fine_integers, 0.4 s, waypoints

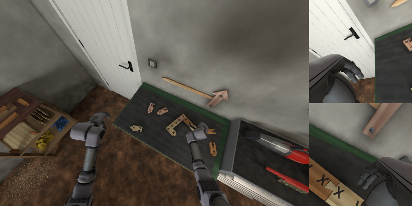R 437 -382 930, 0 0 -100, 66 -75 0, 47, tips 15 16 124, 23 77 125, 5 78 125, -12 43 56, -28 39 52. L 429 330 1151, 0 0 -100, -100 0 0, 66, tips 15 -6 124, 24 -87 125, 5 -87 125, -11 -40 66, -27 -38 59. Base. Head 0 63. Camera 223 0 1846, 45 0 -89, 0 -100 0
43651,-38179,92966,29402,11050,55,4656,1463,1604,12444,2325,7749,12536,500,7770,12528,-1177,4287,5592,-2754,3928,5198,42907,32977,115115,22181,-22191,9,6577,1518,-617,12407,2412,-8670,12541,500,-8718,12537,-1135,-4043,6554,-2704,-3760,5931,0,0,0,-15,10993

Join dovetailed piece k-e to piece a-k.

42723,-44919,94730,26456,16959,-2,6472,1463,738,12445,2426,8616,12537,500,8635,12528,-1160,4085,6447,-2740,3773,5814,42890,32949,115085,22183,-22190,8,6586,1527,-615,12408,2425,-8650,12541,500,-8683,12539,-1149,-4029,6501,-2708,-3758,5939,-4,-34,3,-5,10993
